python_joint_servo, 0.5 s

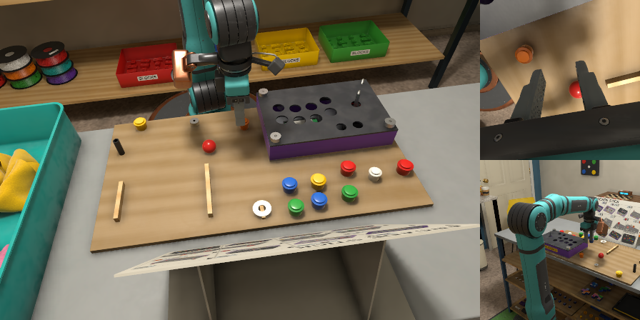R joints 10 -9 112 1 77 104, 545 -76 112, 0 1 -100, 91 -41 0, 37. Camera 1074 -308 610, -61 25 -75, 45 89 -6
arm.servo_j([0.169, -0.160, 1.962, 0.012, 1.340, 1.818])
arm.gripper.move(0.037)

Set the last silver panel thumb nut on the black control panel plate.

arm.servo_j([0.345, -0.292, 2.113, 0.003, 1.321, 0.628])
